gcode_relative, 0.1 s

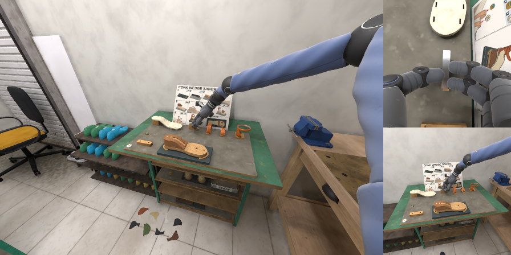R 899 -161 50, 25 51 -83, 90 -43 0, 4, tips 0 -16 158, 15 11 160, -15 11 160. Base. Head -9 30. Camera 146 -20 474, 85 -14 -50, -16 -99 0

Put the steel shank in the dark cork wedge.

G91 G1 X0.0 Y0.0 Z4.0 A0.0 B0.0 C0.0 S0.0
